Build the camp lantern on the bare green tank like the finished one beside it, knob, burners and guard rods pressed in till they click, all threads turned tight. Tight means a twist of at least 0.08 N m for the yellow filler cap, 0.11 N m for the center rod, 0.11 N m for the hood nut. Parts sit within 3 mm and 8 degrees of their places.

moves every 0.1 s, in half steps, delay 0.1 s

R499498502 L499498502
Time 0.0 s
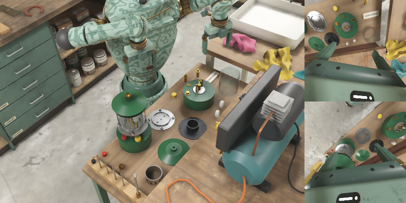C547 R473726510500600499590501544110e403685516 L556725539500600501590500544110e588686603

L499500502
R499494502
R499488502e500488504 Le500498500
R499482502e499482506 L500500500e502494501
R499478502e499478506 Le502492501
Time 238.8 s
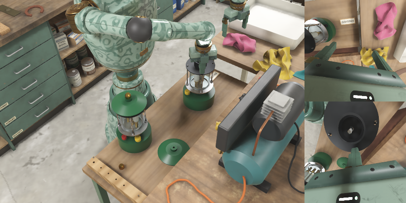C547 R539742521501600500599499511000e479661490 L582728576500600500586500551110e569665646

R466480508
R436482518
R426494538
R437500555
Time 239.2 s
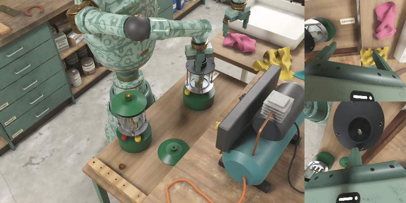C547 R533740523500600500599500511000e476657487 L582728576500600500586500551110e569665646

R458504557
R478502544
R489500526
R496500508
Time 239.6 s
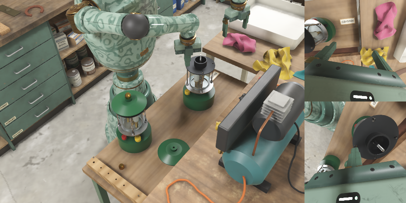C547 R524740533500600500599499511000e476656487 L582728576500600500586500551110e569665646

R498508501
R500514500
R500516500
R499516498
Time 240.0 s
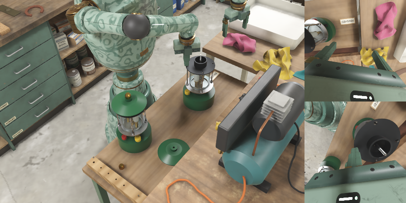C547 R523742534500600501599500511000e476656488 L582728576500600500586500551110e569665646

R497518500
R497524500498500501500
hold
hold
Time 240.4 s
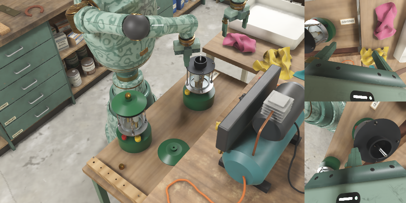C547 R523742534501600500599499511000e476657488 L582728576500600500586500551110e569665646

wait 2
R499510498
R499496498
R499486498
R496474495500500500510
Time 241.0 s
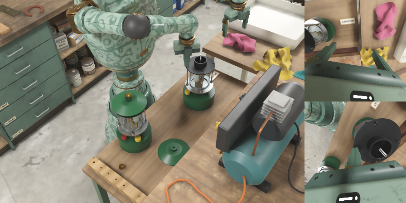C547 R523742534500600500599500511000e476656488 L582729576500600500586500551110e569665646

R490456470500498500507
R484450439500498500504
R478488411500498500500
R476536395500498500508
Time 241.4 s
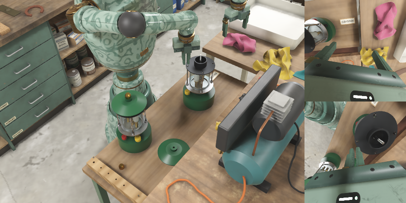C547 R522734528500600500599500512014e471652484 L582728576500600500586500551110e569665647

R475564391500496500500
R474568392500496500508
R472568391
R472566391498498501508
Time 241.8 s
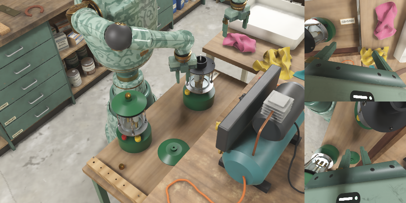C547 R517745506500600501599499515030e461657473 L582728576500600500586500551110e569665647

R474566389
R475566391499496498509
R474568392
R473568395500498500507
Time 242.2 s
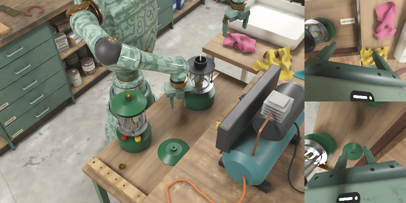C547 R511759482500600500599500517047e452666466 L582728576500600500586500551110e569665647

R476576403498498501500e476564488
R480586414497498500500
R485588441499498498500
R494582469
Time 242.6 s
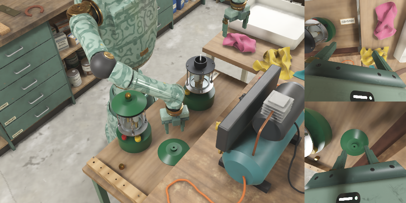C547 R506775462499600500598501518054e447679463 L582728576500600500586500551110e569665647

R500564490
R502542499
R502520503
hold
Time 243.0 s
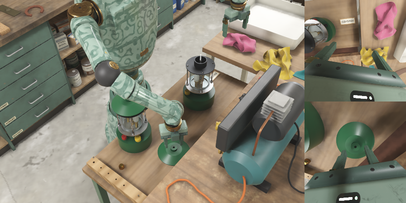C547 R505789457500600500598500519054e448689465 L582728576500600500586500551110e569665646

hold
hold
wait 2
R498512501
R498526501
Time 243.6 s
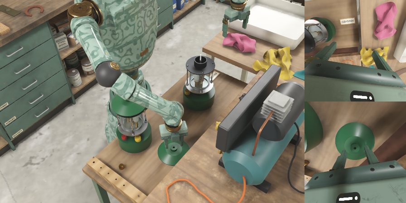C547 R505790458500600500598500519054e449690465 L582728576500600500586500551110e569665646

R498530501
R500522500
R498512501
hold
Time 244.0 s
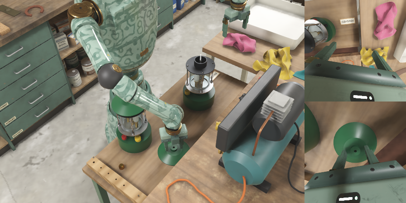C547 R505795458500600500598500519054e450694467 L582728575500600500586500551110e569665646

hold
hold
R500498500500500500460
R500498500500500500460
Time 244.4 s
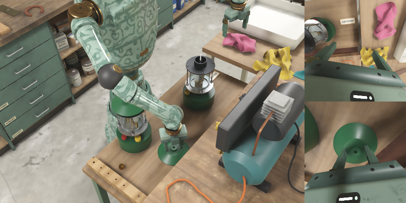C547 R505796458500600500598500519053e450694467 L582728576500600500586500551110e569665646

R500498500500500500461
hold
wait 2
R501474502
R501442504
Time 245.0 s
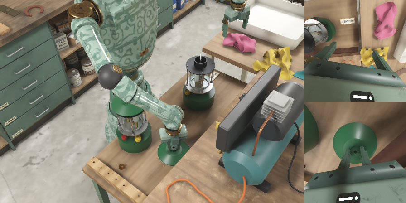C547 R505796458500600500598500519029e450694467 L582728575500600500586500551110e569665646

R506408515
R511386532
R521378552
R527382565
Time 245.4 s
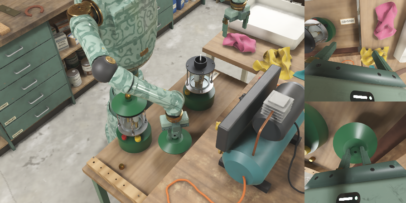C547 R507776462501600500598500519029e447682463 L582728575500600500586500551110e569665646

R530386573
R531388574
R534390577
R534392582
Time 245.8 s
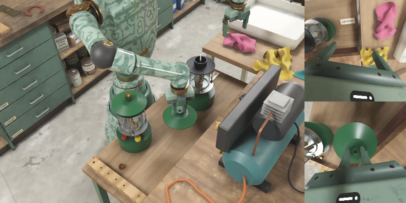C547 R514750479500600500598500519029e450664465 L582728575500600500586500551110e569665646

R535398586
R539404591
R541410597
R543418603
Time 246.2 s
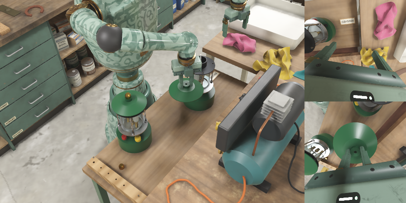C547 R521732495500600500598500519029e456655470 L582728575500600500586500551110e569665646

R545428606
R548438609
R549446614
R549458614
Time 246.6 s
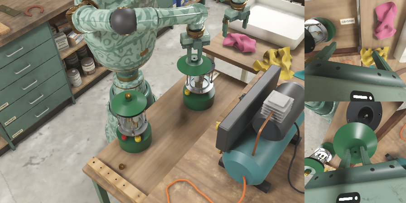C547 R531718517500600500598500518029e467647482 L582728576500600500586500551110e569665646

R540490595
R528524569
R514540535
R504538509
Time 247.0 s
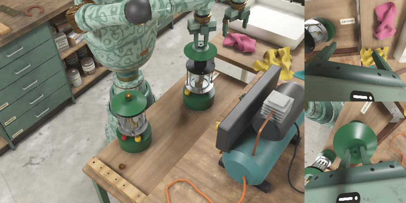C547 R539718535500600500598500519029e479647496 L582728576500600500586500551110e569665646

R500522500
hold
hold
hold
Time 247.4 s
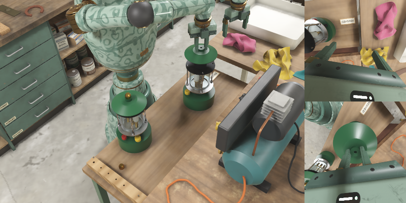C547 R539722536501600500598500519029e480650497 L582728576500600500586500551110e569665646

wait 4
R498500501
R498502501
R498506501
R498508501
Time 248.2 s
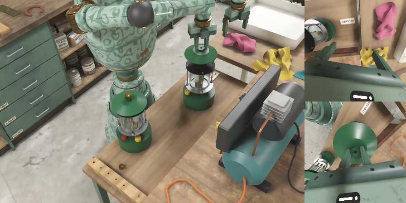C547 R539722536501600500598499519029e480650497 L582728576500600500586500551110e569665646

R498510501
R500510500
R500510500
R498510501
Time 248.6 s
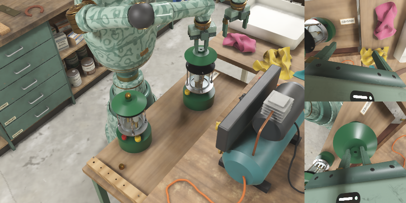C547 R539724536500600500598500519029e481652497 L582728576500600500586500551110e569665646

R498510501
R498510501
R498510501
R498510501
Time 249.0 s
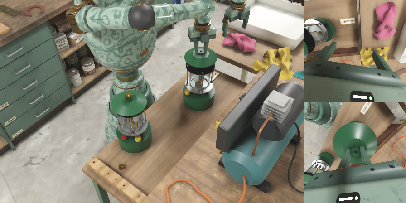C547 R539727536501600500598499519029e481653497 L582728576500600500586500551110e569665646

R499508498
R499508498
R498510501
R498510501
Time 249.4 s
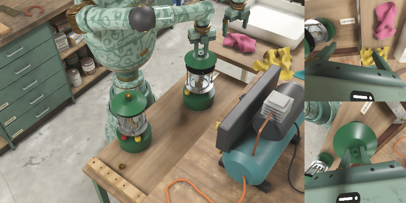C547 R539729536501600500598500519029e482654496 L582728576500600500586500551110e569665646

R498510501
R500510500
R498510501
R498508501
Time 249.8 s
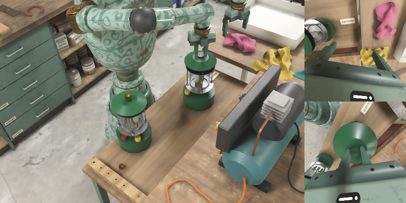C547 R539732536500600500598500519029e482656496 L582728576500600500586500551110e569665646

R498510501
R500510500
hold
hold
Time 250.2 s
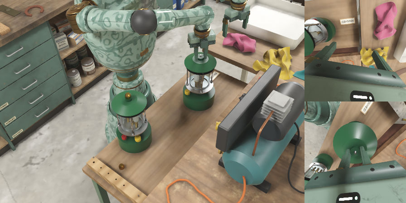C547 R539734536500600500598500519029e482657496 L582728576500600500586500551110e569665646

R497502500500500500513
hold
R500500500
hold
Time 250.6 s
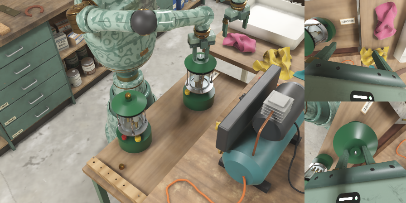C547 R539735536500600500598500519042e482658496 L582728576500600500586500551110e569665646

R498494501
R498474501
R499446498
R494412495
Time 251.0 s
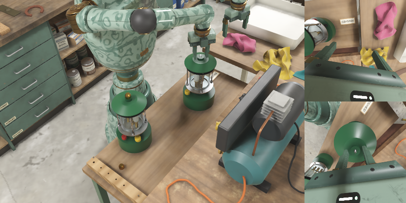C547 R539731536500600500598500519042e482656496 L582728576500600500586500551110e569665646

R484392485
R461396462501506502500
R439420436500516503500
R422456416498530501500e416458433
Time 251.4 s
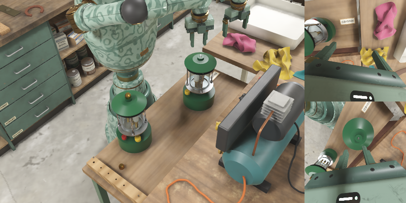C547 R534711530500600500599500516042e475644493 L582728576500600500586500551110e569665646

R412490406500542500503e408476424
R408510404501544502500e404496422
R406518403500540503500
R406520403500536503500
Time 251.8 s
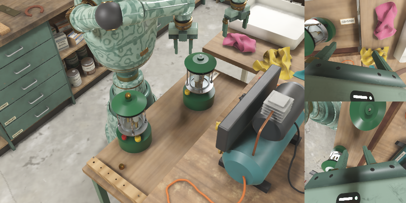C547 R516709511501600500599499488045e457639478 L582728576500600500586500551110e569665646

R408520402498536501500
R406520403498536501500
R406520403500536503500
R406520403500536503500
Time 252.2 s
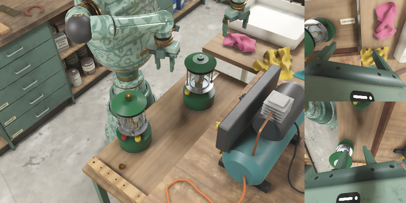C547 R497712491501600500593499463045e434642466 L582728576500600500586500551110e569665647

R406522403500536503503
R406520403498534501500
R406520403498534501500
R406520403498536501500e397564500
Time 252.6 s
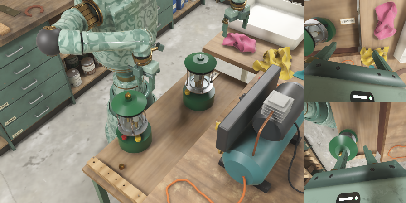C547 R478716471501600500581499441048e409649461 L582728575500600500586500551110e569665647

R406522403500538503500e406568506
R408532404500540503500e418568512
R413544408500542503500
R422568421498534501500
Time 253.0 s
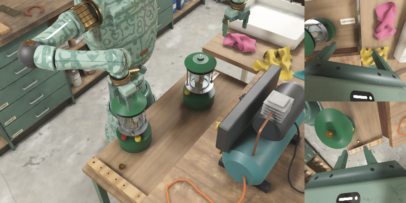C547 R459722451501600501562500422048e389662463 L582728575500600500586500551110e569665646

R437594437497520502500
R460616460
R480628477
R490634490e523528490
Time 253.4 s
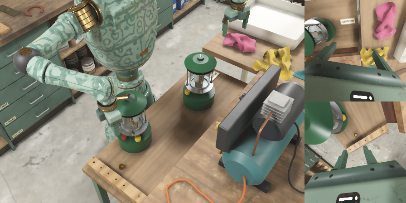C547 R448745440500600500552500414048e383672464 L582728576500600500586500551110e569665646

R496636498e532532486
R497636500e542532483
R498632501
R498618501
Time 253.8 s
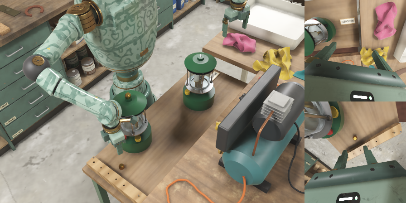C547 R448769439499600500552500414048e389676462 L582728575500600500586500551110e569665646

R497600502
R498572501499502498500
R498548501
R498522501
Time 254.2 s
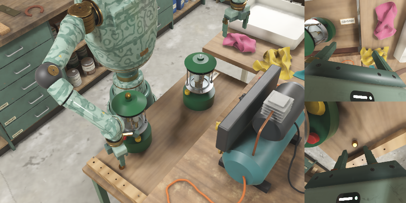C547 R448788439500600500551500414048e398684460 L582728575500600500586500551110e569665646

R498508501
hold
hold
hold
R498522501
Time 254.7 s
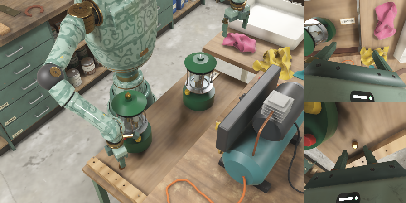C547 R448790440500600500551500414048e399685459 L582728576500600500586500551110e569665646

R498546501
R500554503
R501546502
R498528501
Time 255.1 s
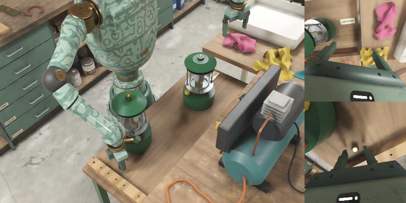C547 R447798440500600500551500414048e403689459 L582728575500600500586500551110e569665646

hold
hold
R500498500500500500460
R500498500500500500460
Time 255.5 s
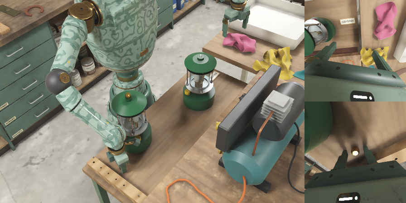C547 R447801440500600500551500414048e404691459 L582728576500600500586500551110e569665646

R500498500500500500470
R500498500
hold
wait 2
R500476500
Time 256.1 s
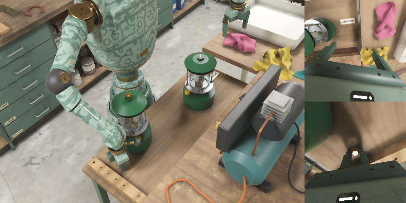C547 R447801440500600500551500414024e404691459 L582728576500600500586500551110e569665646

R500448500
R498414501
R498390501
R498376501e449444509
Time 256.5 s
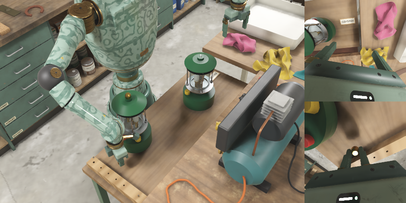C547 R447788440500600499551499414024e399686459 L582728575500600500586500551110e569665646

R498372501
R500370503
R500372503
R501370502
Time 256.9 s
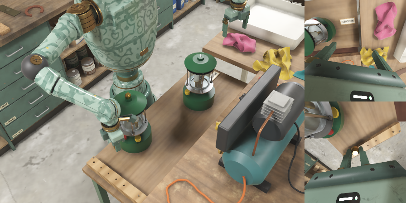C547 R447761440501600499551499414024e387676462 L582728576500600500586500551110e569665646

R504372505501498502500
R516376518
R532384536501502502500
R552406556501510502500
